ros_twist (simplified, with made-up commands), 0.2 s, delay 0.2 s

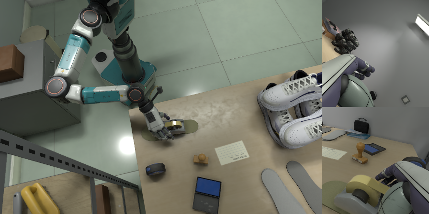R 625 -378 36, 42 27 -87, 67 -74 9, 80, tips 15 1 122, 21 101 120, 4 93 123, -13 93 119, -28 93 103. L 490 165 390, 24 -96 17, -97 -24 -1, 93, tips 15 10 122, 21 -103 119, 4 -105 123, -13 -106 119, -28 -102 98. Camera 827 -614 937, -29 30 -91, 83 55 -8

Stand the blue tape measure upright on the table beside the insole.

right_twist: {linear: {x: 0.002, y: 0.000, z: 0.119}, angular: {x: 0.00, y: 0.00, z: 0.00}}
right_gripper: {position: 0.078}
right_thumb: {thumb_x: 0.000, thumb_y: 0.000, thumb_z: 0.000}
right_index: {index_x: -0.001, index_y: -0.008, index_z: 0.001}
right_middle: {middle_x: 0.000, middle_y: 0.000, middle_z: 0.000}
right_ring: {ring_x: 0.000, ring_y: 0.000, ring_z: 0.000}
right_little: {little_x: 0.000, little_y: 0.000, little_z: 0.000}
left_twist: {linear: {x: 0.000, y: 0.000, z: 0.000}, angular: {x: 0.00, y: 0.00, z: 0.00}}
left_gripper: {position: 0.093}
left_thumb: {thumb_x: 0.000, thumb_y: 0.000, thumb_z: 0.000}
left_index: {index_x: 0.000, index_y: 0.000, index_z: 0.000}
left_middle: {middle_x: 0.000, middle_y: 0.000, middle_z: 0.000}
left_ring: {ring_x: 0.000, ring_y: 0.000, ring_z: 0.000}
left_little: {little_x: 0.000, little_y: 0.000, little_z: 0.000}
